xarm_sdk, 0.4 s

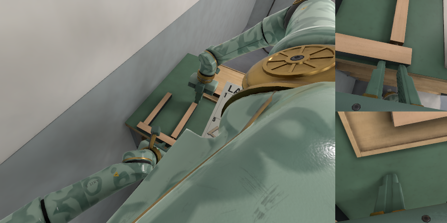R 274 -515 17, -2 21 -98, -99 -12 -1, 0. L 244 -250 19, 7 -66 -75, -99 -11 0, 20. Base. Head -52 54. Camera 84 -57 604, 36 -45 -81, -78 -62 0
right.set_servo_cartesian([274.0, -514.8, 17.3, -179.6, 12.0, -82.8])
right.set_gripper_position(0)
left.set_servo_cartesian([243.7, -250.4, 18.6, 179.9, -41.3, -83.7])
left.set_gripper_position(155)
base.move(0.0, 0.0, 0.0)
head.move(-51.5, 54.4)

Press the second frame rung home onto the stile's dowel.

right.set_servo_cartesian([272.2, -501.6, 17.2, -179.6, 12.0, -82.8])
right.set_gripper_position(3)
left.set_servo_cartesian([243.8, -250.5, 18.6, 180.0, -41.3, -83.7])
base.move(0.1, 0.0, 0.0)
